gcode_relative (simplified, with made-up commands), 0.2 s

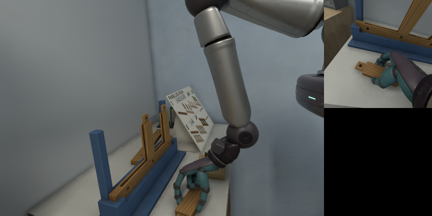R 432 169 18, 9 38 -92, 97 -22 0, 38, tips 15 20 124, 24 73 125, 7 73 125, -9 41 58, -21 40 53. Base. Camera 314 571 377, 39 -90 -21, -92 -38 -9

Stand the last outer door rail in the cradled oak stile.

G91 G1 X0.5 Y0.3 Z16.6 A-0.6 B-0.1 C0.2 S23.0
M100 (little) -0.1 0.4 -0.9
